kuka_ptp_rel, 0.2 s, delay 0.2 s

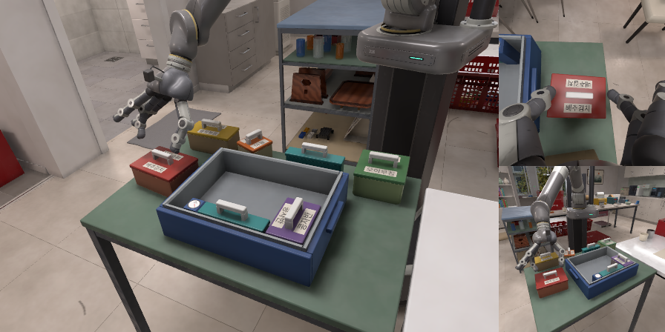R joints 15 48 -20 90 64 37 -20, 749 -285 881, 57 4 -82, 20 -97 9, 96, tips 0 -61 176, 30 125 157, 0 59 178, -30 122 159. Torso joints 740. Camera 1091 444 1287, -55 -62 -56, -71 70 -9

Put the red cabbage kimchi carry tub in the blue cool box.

PTP_REL {A1 0.08, A2 0.17, A3 0.05, A4 -0.15, A5 0.02, A6 0.01, A7 -0.03}
GRIP(96.2)
